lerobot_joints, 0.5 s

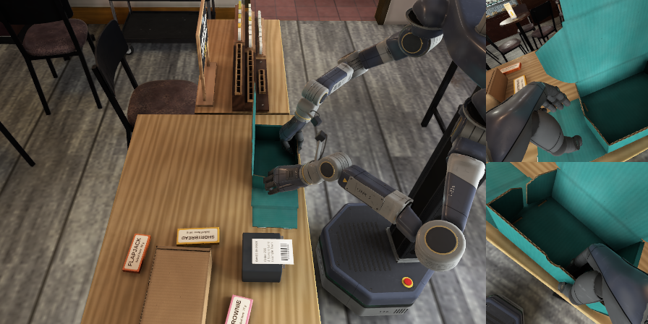R joints 47 43 -88 99 36 -76 46, 443 -91 820, -29 14 -95, 96 12 -27, 0, tips 16 40 124, 21 54 126, 3 51 124, -12 48 122, -28 50 109. L joints 54 71 -100 102 50 -46 61, 512 108 903, -3 -36 -93, -100 10 -1, 56, tips 15 -13 125, 21 -83 125, 4 -85 125, -12 -88 121, -28 -89 109. Torso joints 587. Base. Camera 667 824 1843, -2 -65 -76, -100 3 0
{"right_j1.pos": 47.3, "right_j2.pos": 43.3, "right_j3.pos": -87.8, "right_j4.pos": 99.3, "right_j5.pos": 36.0, "right_j6.pos": -76.5, "right_j7.pos": 45.6, "right_grip.pos": 0, "right_thumb_x.pos": 16.1, "right_thumb_y.pos": 40.3, "right_thumb_z.pos": 123.7, "right_index_x.pos": 20.8, "right_index_y.pos": 53.7, "right_index_z.pos": 126.1, "right_middle_x.pos": 3.4, "right_middle_y.pos": 51.5, "right_middle_z.pos": 123.6, "right_ring_x.pos": -12.4, "right_ring_y.pos": 47.8, "right_ring_z.pos": 121.7, "right_little_x.pos": -28.1, "right_little_y.pos": 49.6, "right_little_z.pos": 108.7, "left_j1.pos": 53.8, "left_j2.pos": 70.9, "left_j3.pos": -100.2, "left_j4.pos": 102.2, "left_j5.pos": 49.9, "left_j6.pos": -45.9, "left_j7.pos": 61.2, "left_grip.pos": 58, "left_thumb_x.pos": 15.4, "left_thumb_y.pos": -13.3, "left_thumb_z.pos": 124.7, "left_index_x.pos": 21.2, "left_index_y.pos": -83.4, "left_index_z.pos": 125.3, "left_middle_x.pos": 4.0, "left_middle_y.pos": -85.4, "left_middle_z.pos": 124.9, "left_ring_x.pos": -12.1, "left_ring_y.pos": -87.9, "left_ring_z.pos": 121.4, "left_little_x.pos": -27.6, "left_little_y.pos": -88.8, "left_little_z.pos": 109.3, "t1.pos": 586.6, "forward.pos": 0.0, "left.pos": 0.0, "turn_left.pos": 0.0}

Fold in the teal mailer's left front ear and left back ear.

{"right_j1.pos": 47.3, "right_j2.pos": 43.4, "right_j3.pos": -87.7, "right_j4.pos": 99.3, "right_j5.pos": 36.0, "right_j6.pos": -76.6, "right_j7.pos": 45.5, "right_grip.pos": 0, "right_thumb_x.pos": 21.5, "right_thumb_y.pos": 78.5, "right_thumb_z.pos": 100.8, "right_index_x.pos": 18.7, "right_index_y.pos": 28.8, "right_index_z.pos": 113.4, "right_middle_x.pos": 4.9, "right_middle_y.pos": 44.0, "right_middle_z.pos": 119.7, "right_ring_x.pos": -11.5, "right_ring_y.pos": 43.4, "right_ring_z.pos": 119.9, "right_little_x.pos": -27.9, "right_little_y.pos": 49.5, "right_little_z.pos": 108.7, "left_j1.pos": 57.1, "left_j2.pos": 74.5, "left_j3.pos": -101.9, "left_j4.pos": 106.7, "left_j5.pos": 52.0, "left_j6.pos": -47.1, "left_j7.pos": 59.6, "left_grip.pos": 71, "left_thumb_x.pos": 15.3, "left_thumb_y.pos": -4.9, "left_thumb_z.pos": 124.6, "left_index_x.pos": 21.0, "left_index_y.pos": -87.8, "left_index_z.pos": 125.4, "left_middle_x.pos": 4.0, "left_middle_y.pos": -88.5, "left_middle_z.pos": 125.1, "left_ring_x.pos": -12.1, "left_ring_y.pos": -88.9, "left_ring_z.pos": 121.4, "left_little_x.pos": -27.6, "left_little_y.pos": -90.2, "left_little_z.pos": 109.2, "t1.pos": 585.5, "forward.pos": 0.0, "left.pos": 0.0, "turn_left.pos": 0.0}
